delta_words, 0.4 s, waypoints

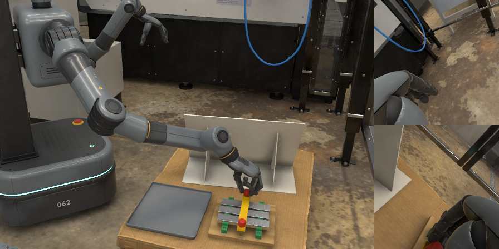R 207 779 1119, 2 100 -2, 98 -3 -18, 13, tips 17 33 123, 25 61 125, 6 63 124, -14 43 57. L -150 458 1848, 0 100 0, -89 0 -45, 96, tips 17 13 122, 29 -106 123, 6 -107 125, -18 -107 121. Base. Camera 1000, 0 43 90, 100 -1 0

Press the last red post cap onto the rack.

R up 2 open 9t500494500i501506500m500505500r500499500 L right 0 B500500500
